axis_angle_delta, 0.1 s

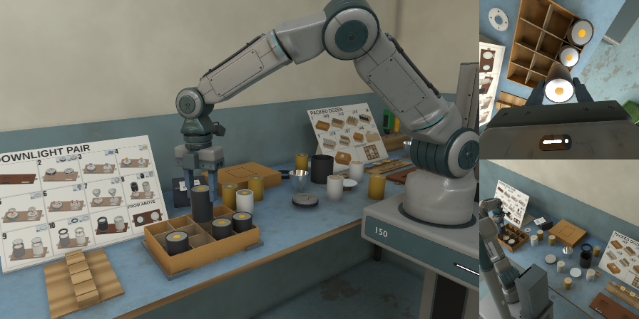R 526 -326 167, 0 1 -100, -49 87 1, 54. Base. Camera 862 371 469, -52 -81 -27, -84 55 -3

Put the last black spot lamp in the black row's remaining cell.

position: 1.6 0.9 0.1; rotation: 0.27 -0.89 0.36 0.3; gripper: 4.4
base: 0.0 0.0 0.0
